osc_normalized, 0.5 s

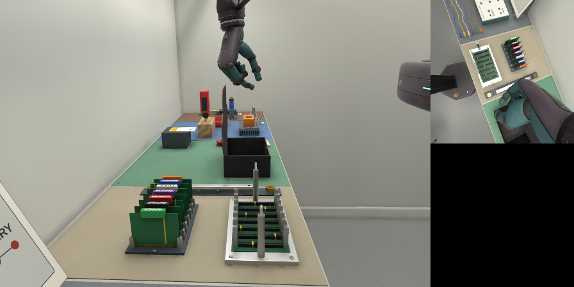R 454 -156 322, -56 -33 -76, 56 53 -64, 6, tips 15 31 124, 15 61 125, 6 44 75, -10 40 66, -21 39 60. Base. Camera 410 644 385, 18 -95 -27, -98 -17 -3

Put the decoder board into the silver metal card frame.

[0.135, 0.152, -0.104, 0.010, -0.267, -0.508, 0.88, 0.000, 0.000, 0.000, 0.000, 0.000, 0.000, 0.000, 0.000, 0.000, 0.000, 0.000, 0.000, 0.000, 0.000, 0.000, 0.000, 0.000, 0.000]
